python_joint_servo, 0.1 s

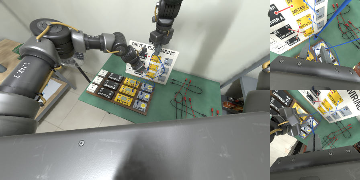R joints 122 19 -119 97 -68 28 -42, 543 -172 385, 0 0 -100, 47 -88 0, 3. L joints 92 2 -109 84 -39 -3 101, 564 -114 225, 18 -51 -84, -94 -33 0, 38. Torso joints 875. Base. Camera 118 -5 733, 48 -5 -87, -9 -100 0
right.servo_j([2.133, 0.331, -2.078, 1.701, -1.195, 0.483, -0.738])
right.gripper.move(0.003)
left.servo_j([1.598, 0.036, -1.911, 1.460, -0.675, -0.049, 1.768])
left.gripper.move(0.038)
torso.move(0.875)
base.move(0.000, 0.000, 0.000)

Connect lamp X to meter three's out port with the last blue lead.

right.gripper.move(0.000)
left.servo_j([1.580, 0.002, -1.903, 1.429, -0.687, -0.101, 1.822])
left.gripper.move(0.035)
